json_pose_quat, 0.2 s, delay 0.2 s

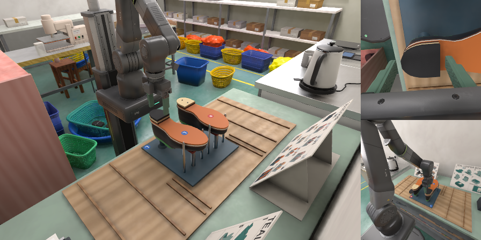R 404 -114 203, 0 -1 -100, 100 -1 0, 76. Base. Camera 997 -575 650, -59 58 -56, 71 70 -3
{"arm": {"position": [0.404, -0.114, 0.203], "rotation": [0.003, 0.709, 0.705, -0.003], "gripper": 0.076}, "base": [0.000, 0.000, 0.000]}

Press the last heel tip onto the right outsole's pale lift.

{"arm": {"position": [0.418, -0.025, 0.210], "rotation": [0.002, 0.709, 0.705, -0.004]}}
